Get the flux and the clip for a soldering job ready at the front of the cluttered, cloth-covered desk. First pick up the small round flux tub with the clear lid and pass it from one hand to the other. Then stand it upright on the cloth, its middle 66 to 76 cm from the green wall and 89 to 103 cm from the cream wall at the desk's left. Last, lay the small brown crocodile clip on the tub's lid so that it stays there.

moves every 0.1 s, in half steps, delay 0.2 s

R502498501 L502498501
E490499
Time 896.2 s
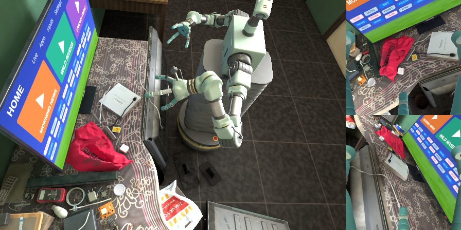C559 R527730526449507414415480549142t500418647i571541647m429541647e609755615 L500687387414550507500486599142t500582647i571459647m429459647e584708348

E466497
L504496501 E432494
E400492
E379490
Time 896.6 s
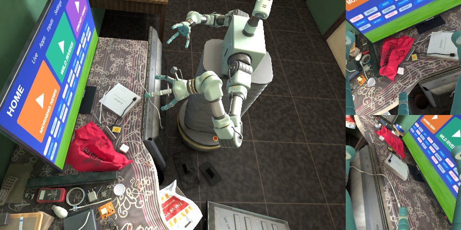C559 R527731526449507414415480549142t500418647i571541647m429541647e609755615 L500687387414550507500486599142t500582647i571459647m429459647e584708348

E375489
E388490
E417493
hold
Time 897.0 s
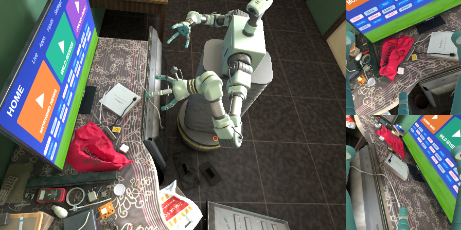C559 R527731526449507414415480549142t500418647i571541647m429541647e609755615 L500687387414550507500486599142t500582647i571459647m429459647e584708348

hold
hold
hold
hold
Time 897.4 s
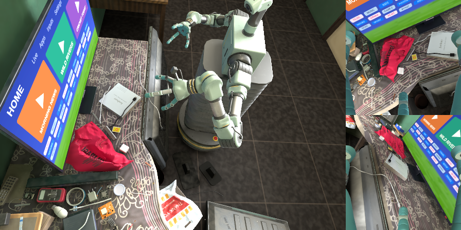C559 R527731526449507414415480549142t500418647i571541647m429541647e609755615 L500687387414550507500486599142t500582647i571459647m429459647e584708348

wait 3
L503498504
L502498505503502499500
L502498510507504499500
L500498513512504499500
L499500520514506498500e500500500
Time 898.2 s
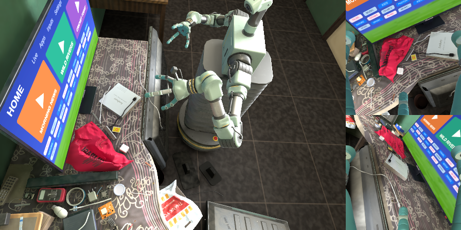C559 R527731526449507414415480549142t500418647i571541647m429541647e609755615 L500687387414550508501485599142t500582647i571459647m429459647e584708348

L498500526517508498500e500498500
L499498529522510498500e503500499
L499496533526510498500e500502500
L499496538531512496500e500504500
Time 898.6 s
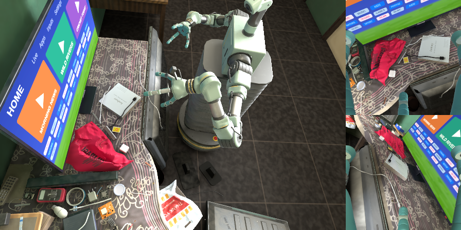C559 R527730526449507414415480549142t500418647i571541647m429541647e609755615 L499687391415550517505476597142t500582647i571459647m429459647e584708348

L501492541535514493500e497502501
L502488544539514493500e500502500
L503484547544514493500e499502502
L505480547549514492500e499504502
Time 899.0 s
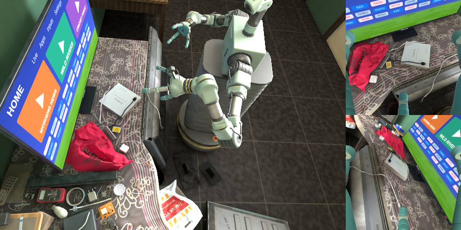C559 R527730526449507414415480549142t500418647i571541647m429541647e609755615 L498686399419548533511456589142t500582647i571459647m429459647e584709348

L506472546555514490500e496506503
L507466544561514487500e500510500
L507458542566514485500e499504502
L508448538569514484500e503504499
